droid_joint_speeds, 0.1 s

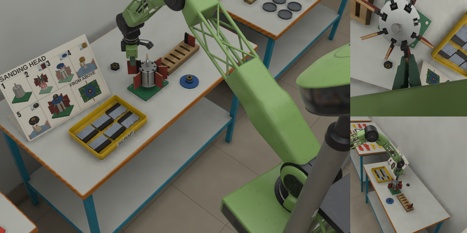R joints -4 59 82 0 39 -56, 998 73 138, 0 0 -100, -87 49 0, 5. Torso joints 816. Base. Camera -320 775 1506, 53 -38 -76, -56 -83 3

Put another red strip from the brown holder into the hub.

[0.00, 0.13, -0.03, 0.00, -0.09, 0.00, 1.00, 0.000, 0.000, 0.000, 0.00]
